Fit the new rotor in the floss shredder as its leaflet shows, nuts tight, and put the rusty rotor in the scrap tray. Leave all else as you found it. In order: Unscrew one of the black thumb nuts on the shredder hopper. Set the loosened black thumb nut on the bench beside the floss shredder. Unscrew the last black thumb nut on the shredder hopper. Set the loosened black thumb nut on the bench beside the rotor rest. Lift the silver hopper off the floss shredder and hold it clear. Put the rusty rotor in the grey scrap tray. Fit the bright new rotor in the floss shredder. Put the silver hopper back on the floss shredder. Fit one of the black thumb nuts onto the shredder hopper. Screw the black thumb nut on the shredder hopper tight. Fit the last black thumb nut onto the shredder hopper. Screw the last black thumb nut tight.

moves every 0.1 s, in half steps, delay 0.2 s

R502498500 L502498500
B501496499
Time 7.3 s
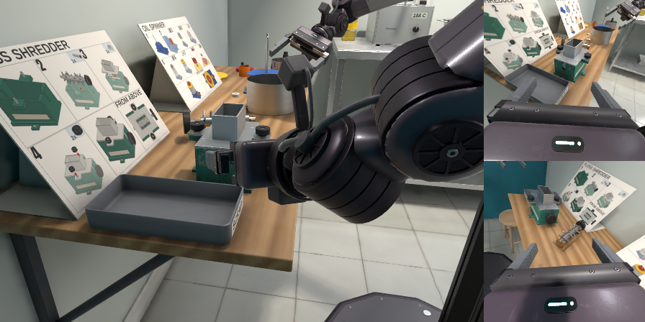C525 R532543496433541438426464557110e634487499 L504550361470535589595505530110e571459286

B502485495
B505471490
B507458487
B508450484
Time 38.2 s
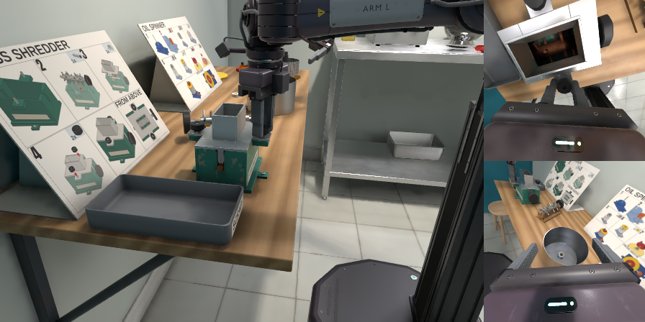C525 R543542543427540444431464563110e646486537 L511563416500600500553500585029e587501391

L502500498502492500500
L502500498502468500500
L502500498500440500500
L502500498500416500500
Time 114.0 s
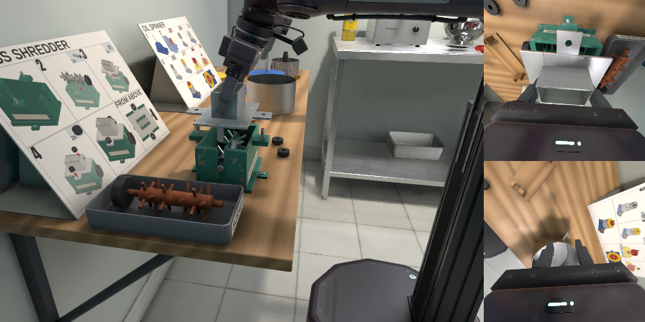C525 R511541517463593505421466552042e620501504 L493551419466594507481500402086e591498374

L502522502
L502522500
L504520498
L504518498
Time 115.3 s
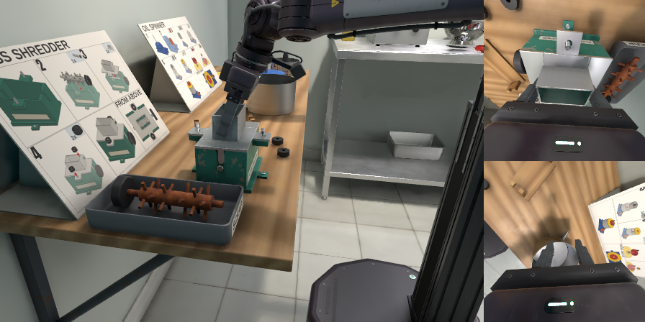C525 R511541518463593505421466552042e620501504 L493561419466594507481500402100e589497371

L502498500
L502494500
L510474500
L518454500
L522448497
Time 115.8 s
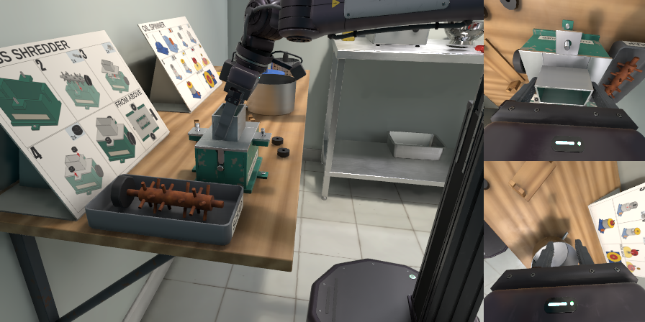C525 R511541518463593505421466552042e620501504 L493560419466594507481500402102e590497371

L520454497
L512472498
hold
hold
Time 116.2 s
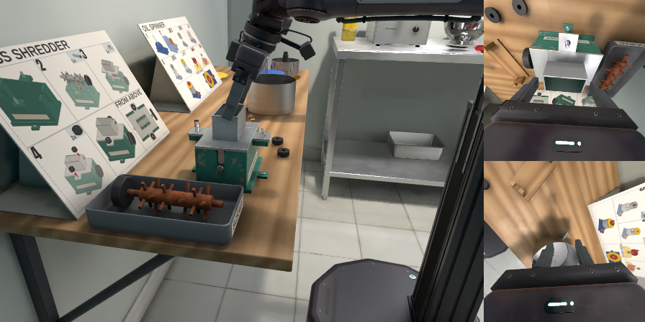C525 R511540518463593505421466552042e620501504 L497550419466594507481500402102e595497374

hold
L502498500
hold
hold
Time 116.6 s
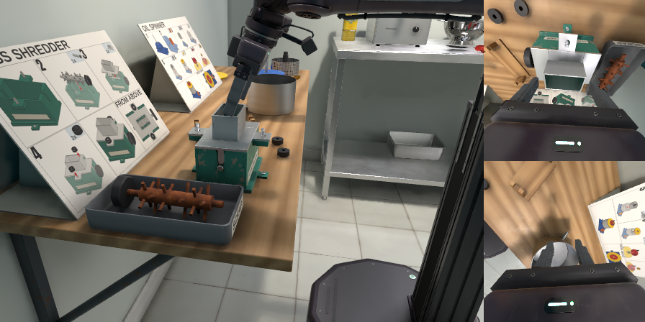C525 R511541518463593505421466552042e620501504 L497550418466594507481500402102e595497374

L504498502
hold
hold
hold
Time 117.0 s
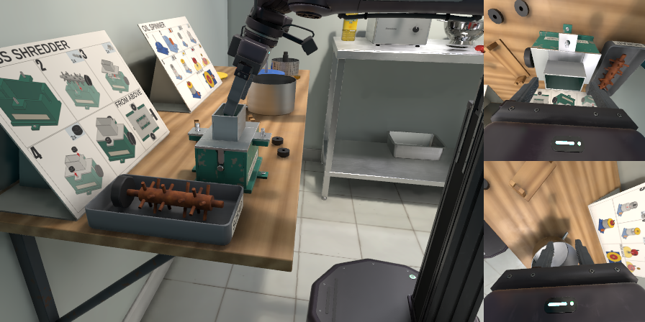C525 R511541518463593505421466552042e620501504 L497549419466594507481500402102e595497374

L514500512502494496460
L531500523504484490460
L549500539508474486460
L561504552512466482500
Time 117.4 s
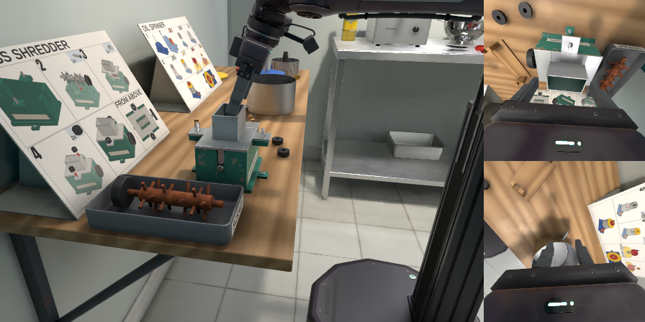C525 R511541517463593505421466552042e620501504 L500549421469595506486502401102e596498376

L570516560513460476500
L572530560511456474460
L565552552503462476468
L557568541495472478500
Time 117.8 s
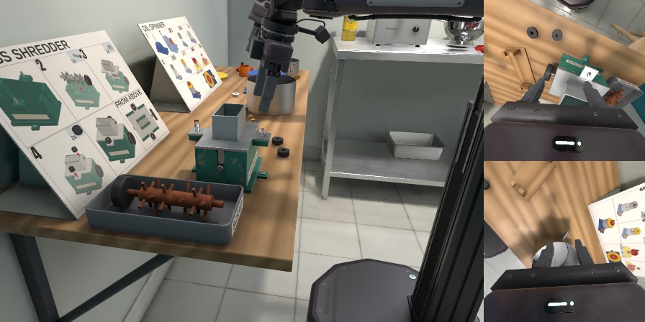C525 R511541518463593505421466552042e620501504 L514553433483598508517511402064e601498384

L543574529493480480500
L531568519494484484500
L520552513496488490500
L514534508496492494500
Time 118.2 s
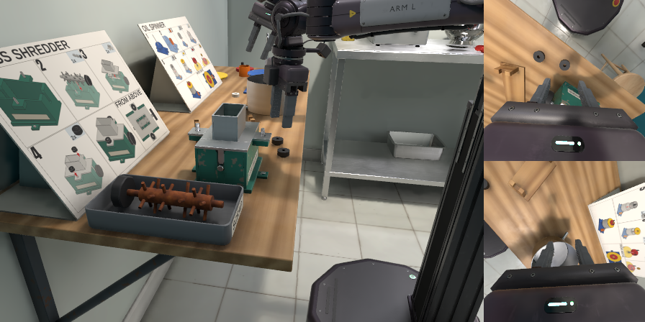C525 R511541518463593505421466552042e620501504 L524569440497600502535502406046e597499385

L506516504
hold
hold
hold
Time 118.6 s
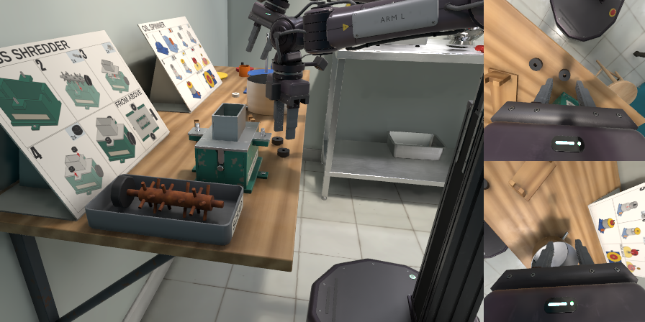C525 R511541518463593505421466552042e620501504 L525574441500600499539499408046e595500386

L502498500
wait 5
L500500498
hold
hold
hold
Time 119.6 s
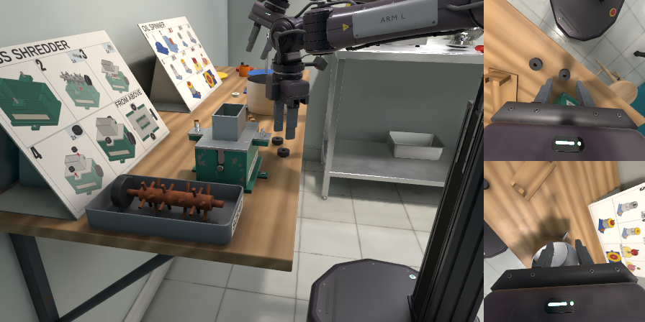C525 R511541518463593505421466552042e620501504 L525574441500600500538500408046e595500387

L502516498
L502534498502500500500
L500544498
L500546500
L502538500e480502501
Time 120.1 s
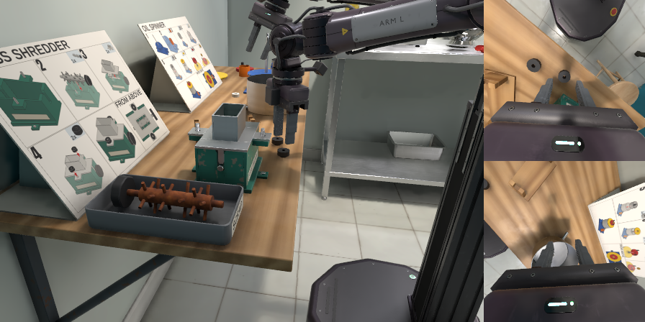C525 R511541518463593505421466552042e620501504 L525579441500600500538500408046e594500387

L502526500
L500512498
L502504498
hold
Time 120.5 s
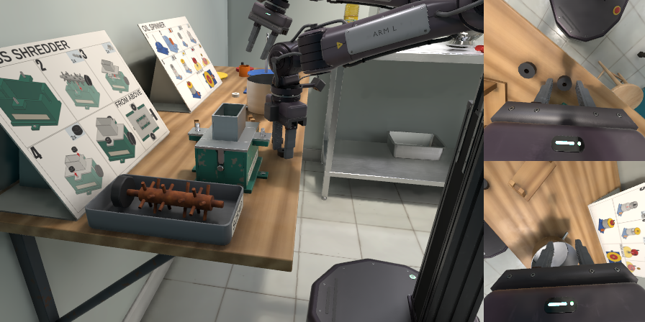C525 R511541518463593505421466552042e620501504 L525586441500600500538500408046e591500387

hold
L502498500
hold
L502498500500500500471
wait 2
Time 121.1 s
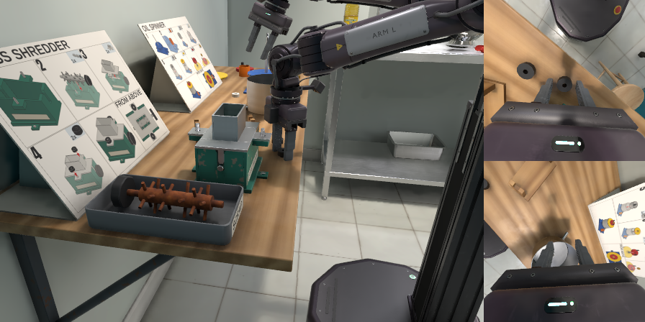C525 R511541518463593505421466552042e620501504 L525586441500600500538500408046e591500387

hold
hold
hold
L502496498500498500500
L502482498500490500500
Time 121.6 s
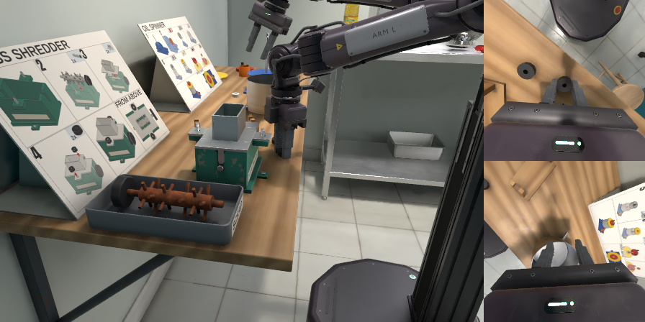C525 R511541518463593505421466552042e620501504 L525586441500600500538500408028e591500387

L500464498500480500500
L498452494498456500500
L496448488498432500500
L494446484500418500500
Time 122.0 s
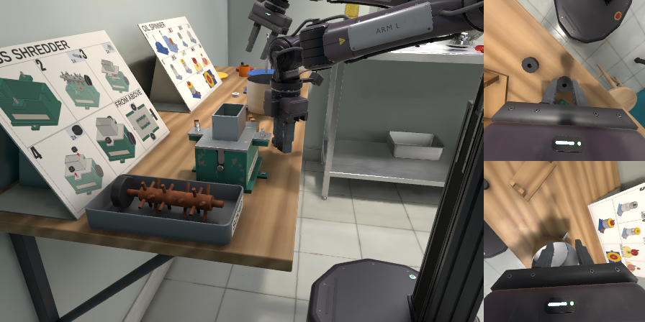C525 R511541518463593505421466552042e620501504 L525580440500600500555500416028e594500388

L492442482500412500500
L491444480500410500500
L489448478500412500500
L489454474498412500500
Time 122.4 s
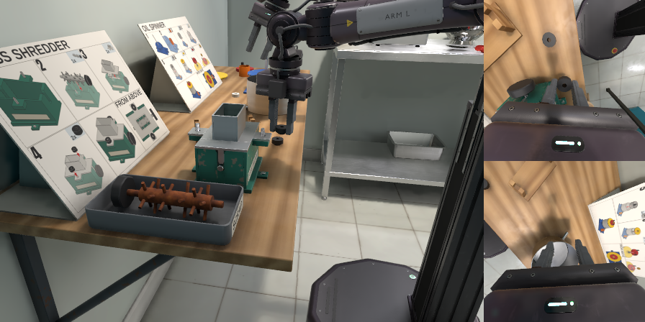C525 R511541518463593505421466552042e620501504 L523569437500600500591500459028e598500389

L487460472498410500500
L481468464500410500500
L477474457500410500500
L475484451498412500500
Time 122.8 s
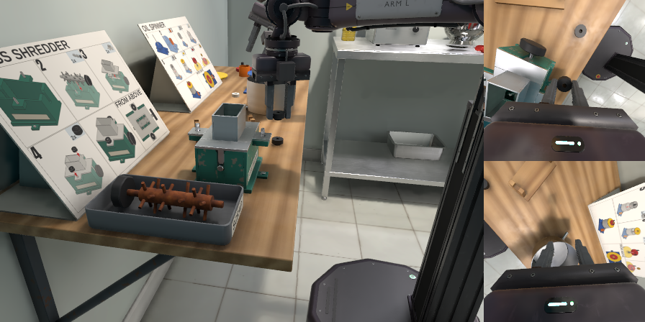C525 R511541518463593505421466552042e620501504 L519559431500600501594500534028e596500388

L475494449498414500500
L477498453500422500500
L483500462500436500500
L489506474498458500500
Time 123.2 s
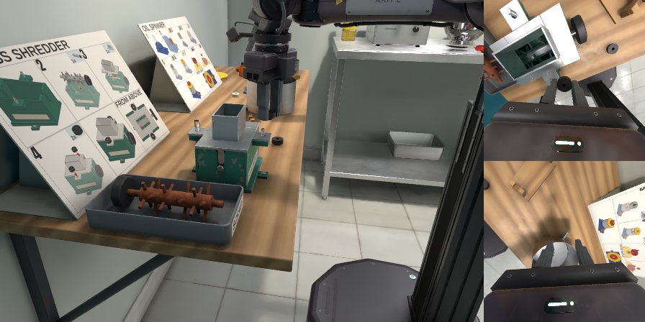C525 R511541518463593505421466552042e620501504 L514557421500600500560500580028e593500387

L496510486498478500500
L500508494
hold
hold
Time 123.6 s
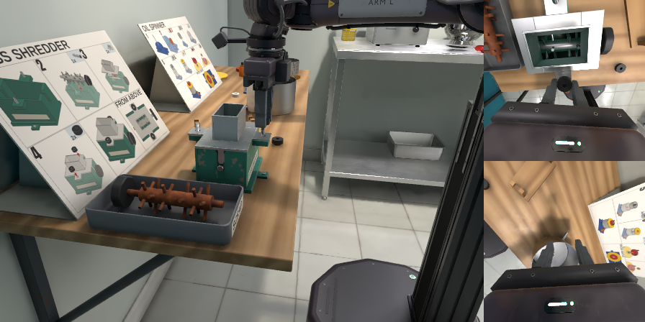C525 R511541518463593505421466552042e620501504 L512558416501600500535500594028e591500390

L502498500
hold
L504500498500500502500
L506500498
L506504498
L502508500
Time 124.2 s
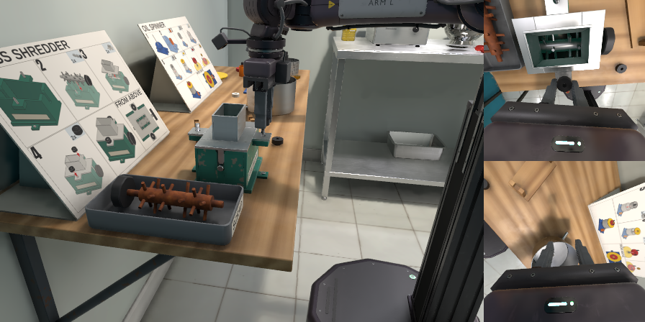C525 R511541518463593505421466552042e620501504 L512559416500600500535500594028e593500390

L502510500
L502510500
L502510500502500500500
L502510500
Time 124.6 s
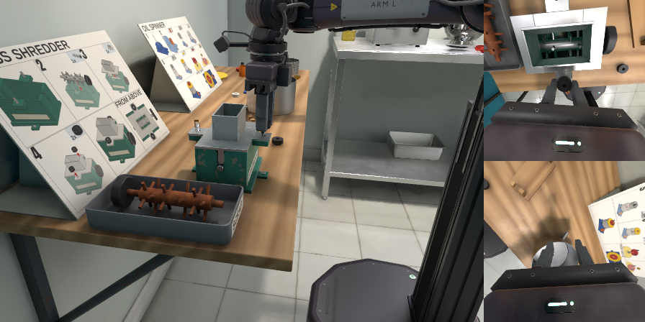C525 R511541518463593505421466552042e620501504 L512561416500600500535500594028e593500392

L502510500
L502498500
hold
hold
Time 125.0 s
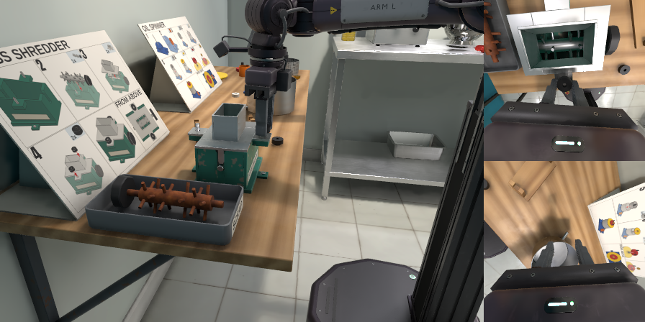C525 R511540518463593505422466552042e620501504 L512562416500600500535500594028e594500394

hold
hold
hold
L502496500500530500500
L502496500500562500500
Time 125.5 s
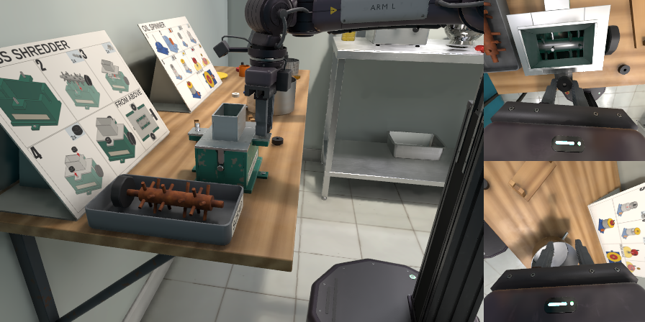C525 R511541518463593505421466552042e620501504 L512562416500600500535500594028e594500394

L502496500500584500500
L502496500500598500500
L502496500500606500500
L502496500500608500500
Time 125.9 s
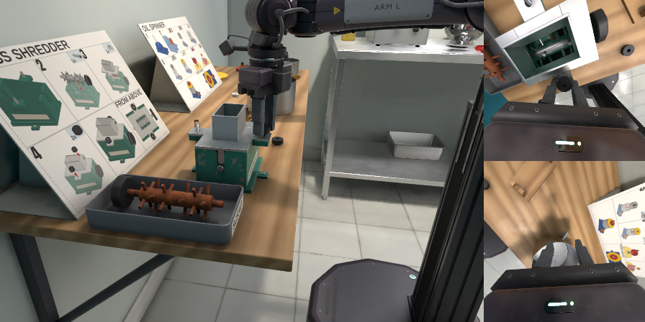C525 R511541517463593505421466552042e620501504 L512562416500600501575500566028e596500393

L502496500500608500500
L502496500500608500500
L504496502500608500500
L504496502500606500500
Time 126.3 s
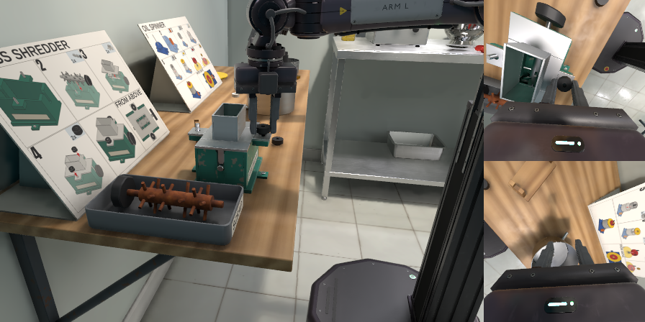C525 R511541518463593505421466552042e620501504 L511562415500600500600500500028e598500392

L504496502500608500500
L504496502500608500500
L506496502500608500500
L506496502500606500500
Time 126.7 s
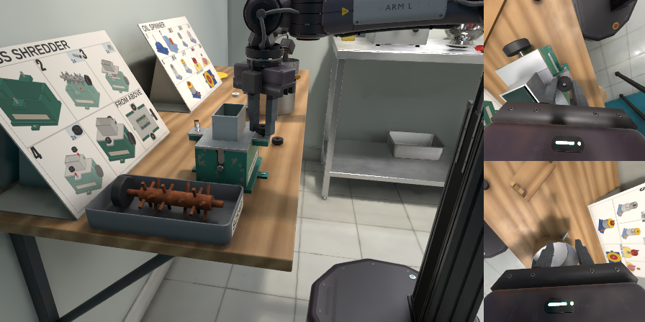C525 R510541518463593505421466552042e621501504 L511562416501600500561500421028e598500392

L506496502500606500500
L506496500500608500500
L506496500500608500500
L508496500500608498500
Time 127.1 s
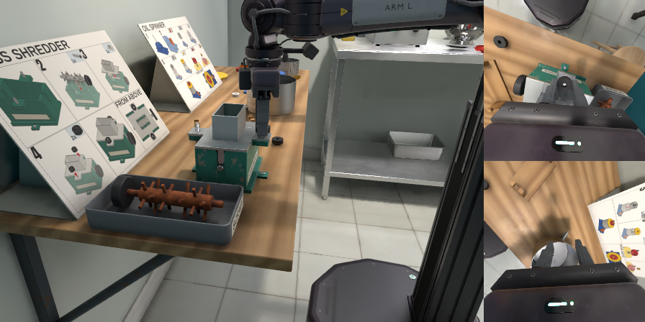C525 R510541518463593505421466552042e621501504 L511562416500600500484500401028e597500392

L508496500500608498500e474504507
L508496498500608500500
L508496498500606500500
L506496498498606500500
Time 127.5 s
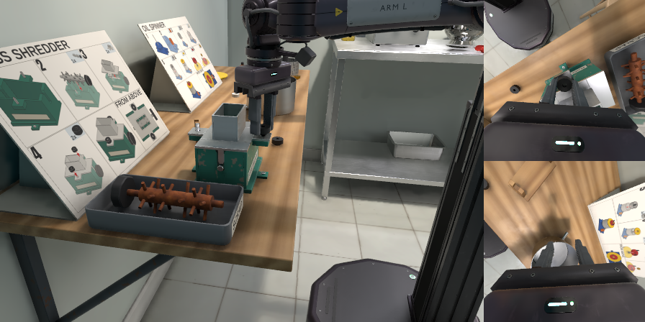C525 R510541518463593505421466552042e621501504 L511562417500600500417500444028e593500392

L506496498498608500500
L506496496498608500500e480502503
L506496496498608500500e492500502
L504496496498606500500e500500500
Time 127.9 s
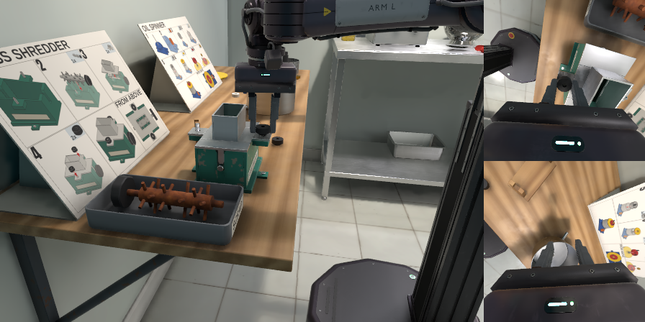C525 R511541518463593505421466552042e621501504 L512562417500600500403500522028e589501392

L504496496498606500500e500500500
L504496496498608500500e496500500
L504496496498608500500e498500500
L504496496498606500500e500500500
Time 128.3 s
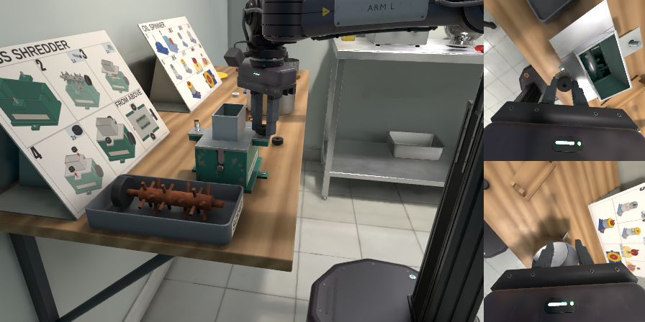C525 R511541518463593505421466552042e621501504 L512562417500600500441500580028e589501392

L502496496500606502500e500502502
L502498496500604502500e496502500
L502498498498592500500e494500500
L502498498500574500500
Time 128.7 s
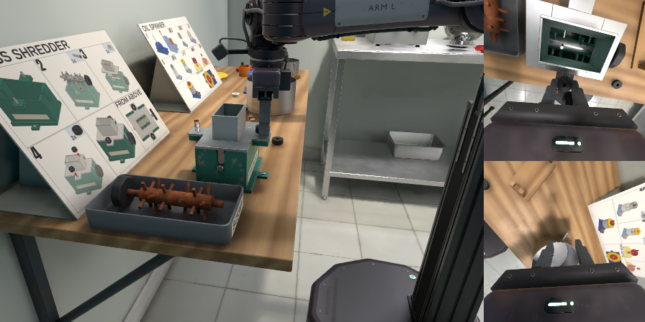C525 R511541518463593505421466552042e620501504 L512562416500600501527499596028e589501392

L502496498500542502500
hold
L502496500500502500500
hold
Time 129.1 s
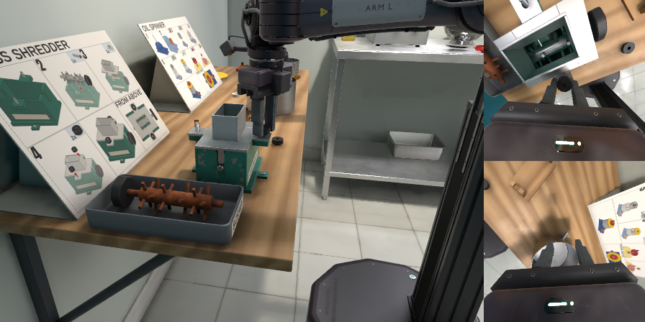C525 R511541518463593505421466552042e620501504 L512562416500600501566500576028e588501392

hold
R502496500 L502498500
hold
hold
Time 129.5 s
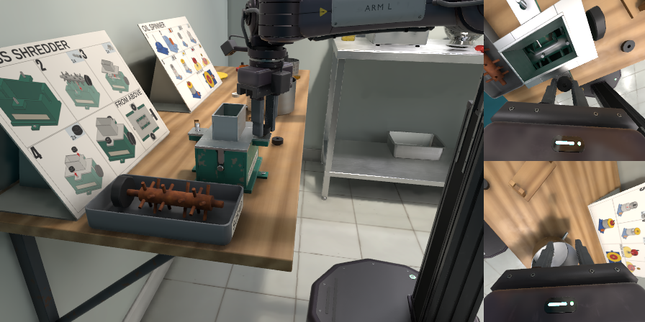C525 R511541518463593505421466552042e621501504 L512562416500600501566499575028e588501392

hold
L502498500500500500512
hold
hold
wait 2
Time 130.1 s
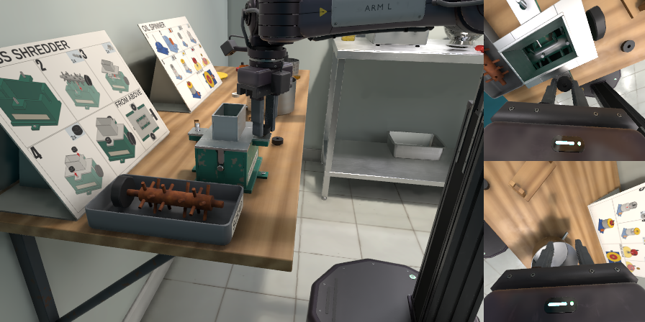C525 R511540518463593505421466552042e620501504 L512562416500600501566499575031e588501392

hold
L502498500500498500500
L502496500500476500500
L502498500500448502500
L504500500500424500500
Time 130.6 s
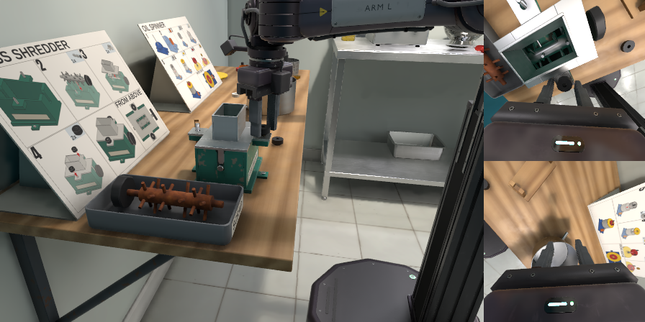C525 R511540518463593505421466552042e620501504 L512562416500600501566499575040e588501392

L502498500500408500500
L502498500500398500500
L502498500500396500500
L502498500498398500500
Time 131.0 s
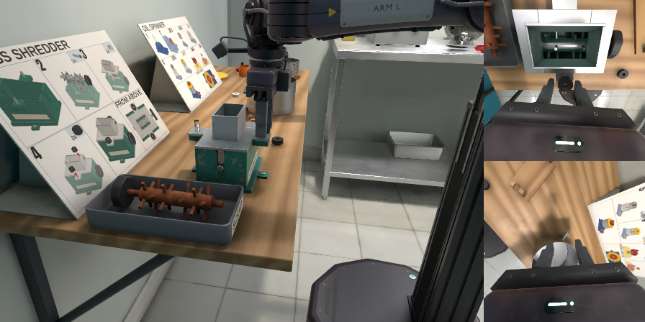C525 R511540518463593505421466552042e620501504 L512562416500600501509499600040e593500393

R502498500 L502498500498398502500
L502500500500398502500
L500500500500398500500
L502498500500398500500
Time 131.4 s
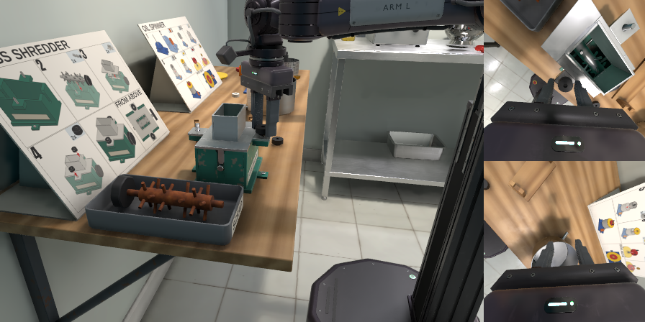C525 R511540518463593505421466552042e620501504 L512562416500600499435500576040e597500392

L502498500500398500500
L502498500500396500500
L500498502500398500500
L502498500498398500500
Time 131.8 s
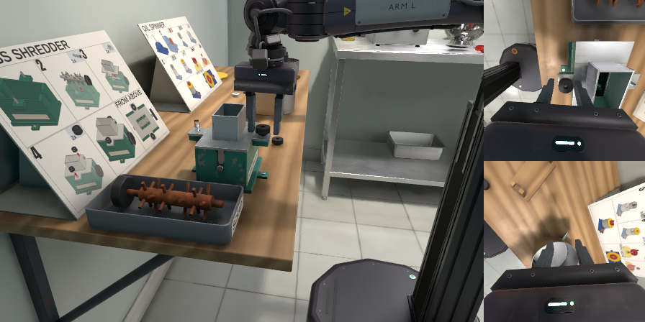C525 R511540518463593505421466552042e620501504 L512562416500600500400500508040e598500392

L502500500498396500500
L502500500500396500500
L502498500500398502500
L502498500500398500500
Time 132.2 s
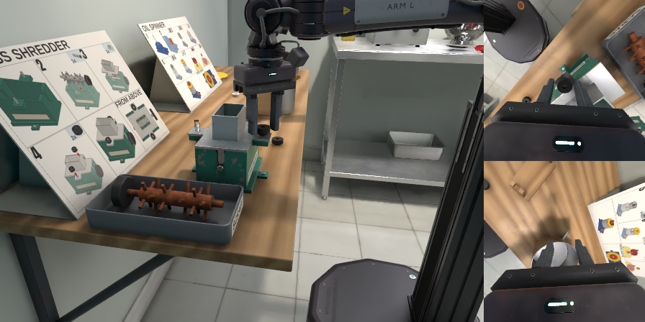C525 R511540518463593505421466552042e620501504 L512562416501600499424500435040e598500391

L500500500500398500500
L500500502500398500500
L502498500500398500500
L502498500500396500500
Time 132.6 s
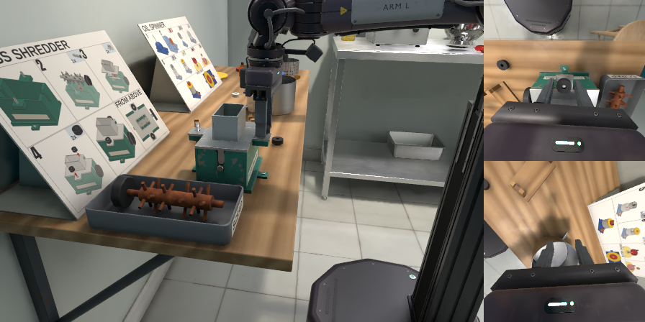C525 R511540518463593505421466552042e620501504 L512562416501600500492500400040e597500392

L502498500500396500500e474504511
L500498500500398500500
L502500502500398500500
L502500500500398500500
